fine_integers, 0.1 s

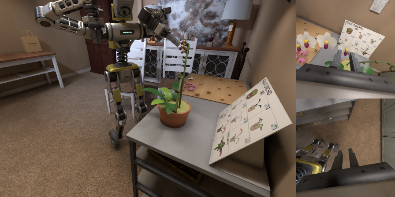R 303 -279 1165, 14 0 -99, 49 -87 7, 19. L 636 32 1168, 62 53 -58, 66 -76 1, 26. Base. Camera 1186 -489 1244, -75 47 -46, 53 85 0
30330,-27861,116481,29923,7948,2161,1942,63585,3175,116786,-23850,-8985,-12324,2572,0,0,0

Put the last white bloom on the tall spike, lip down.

30297,-27862,116490,29919,7947,2169,1942,59528,3352,118023,-24172,-9124,-11912,2572,7,6,-3
